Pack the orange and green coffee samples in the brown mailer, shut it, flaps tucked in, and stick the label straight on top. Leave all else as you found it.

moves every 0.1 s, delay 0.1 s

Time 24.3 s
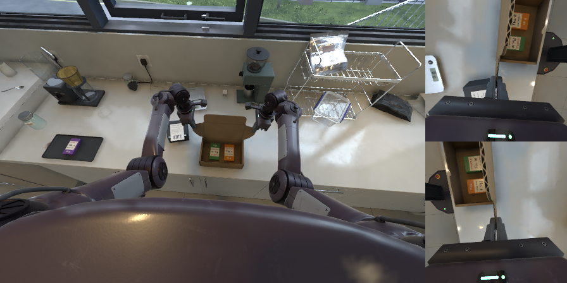C561 R548672358483599501508501600002e549616271 L472672364517598498493499400002e449613282

hold
R499499497500503500500 L500499497500496500500
R499499495500508500500 L500499495500492500500
R498499492501514500500 L501499492500487500500
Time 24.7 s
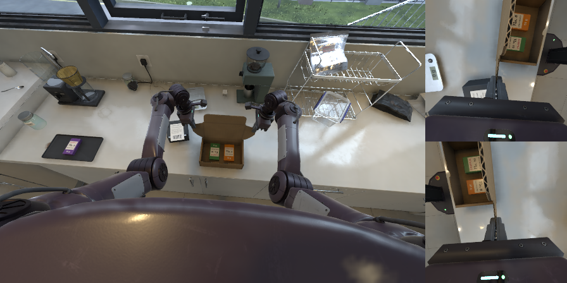C561 R548672358483599501512501599002e549616271 L472672364517599499497499400002e450614282

R498499490501518500500 L502499489501481500500
R496499489500523500500 L502499488500477500500
R495499489499526500500 L504498488499474500500
R494499490499527500500 L505499488499472500500
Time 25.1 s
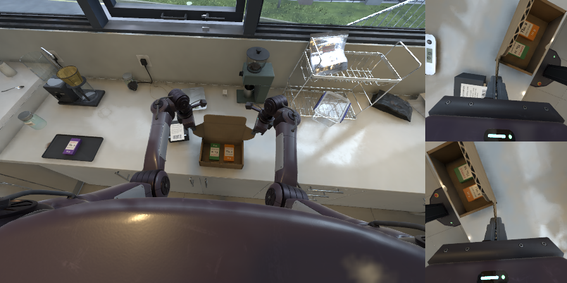C561 R547672354484599507542500591002e546620264 L473672360517599504527500404002e451619274

R493499490499528500500 L506499489499472500500
R491499490499528500500 L507499490499473500500
R490499491500528500500 L508499490499472500500
R490499492500528500500 L509499490500472501500
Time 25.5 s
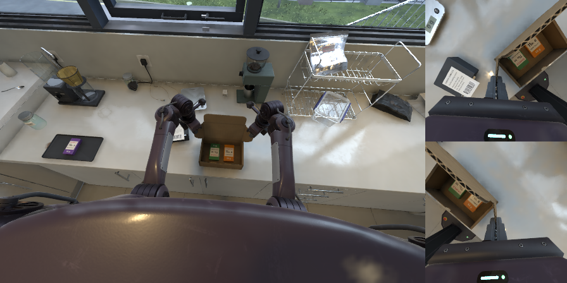C561 R544672350489599512576501565002e545623255 L475671356513599510565499424002e451623265

R489499493500527500500 L509499491500473501500
R489499494500527499500 L510499492500473500500
R489500495501527500500 L511500493501473500500
R488501494503527500500 L511501492502473500500
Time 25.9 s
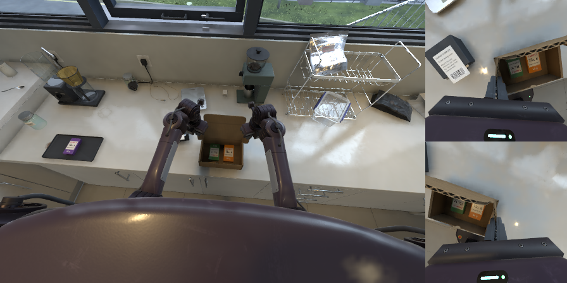C560 R539671348495599515596500527002e548625250 L479671353507599515591500458002e448625260

R488502492506526500500 L510502491505474499500
R490506488513521500500 L508505487512479498500
R492510484519515500500 L505509483519485497500
R495514481524507499500 L502513480524493497500
